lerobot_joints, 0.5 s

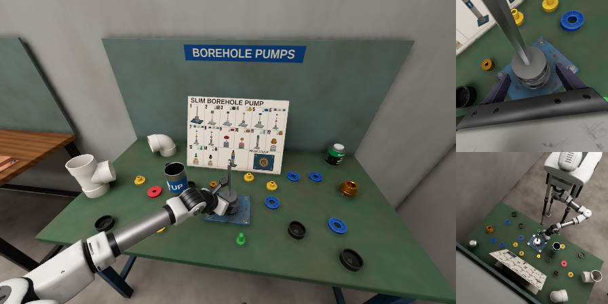R joints -88 85 103 129 115 39 -17, 706 56 73, 60 -38 -70, -54 -84 -1, 93. Torso joints 687. Base. Head 5 36. Camera 258 8 647, 80 7 -59, 9 -100 0
{"j1.pos": -88.0, "j2.pos": 85.3, "j3.pos": 103.3, "j4.pos": 129.5, "j5.pos": 114.5, "j6.pos": 38.8, "j7.pos": -16.6, "grip.pos": 84, "t1.pos": 687.4, "forward.pos": 0.0, "left.pos": 0.0, "turn_left.pos": 0.0, "pan.pos": 5.1, "tilt.pos": 36.1}

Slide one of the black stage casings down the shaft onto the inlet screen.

{"j1.pos": -86.8, "j2.pos": 90.0, "j3.pos": 97.2, "j4.pos": 138.5, "j5.pos": 108.0, "j6.pos": 41.7, "j7.pos": -17.5, "grip.pos": 75, "t1.pos": 687.3, "forward.pos": -0.2, "left.pos": 0.1, "turn_left.pos": 0.0, "pan.pos": 5.0, "tilt.pos": 36.1}
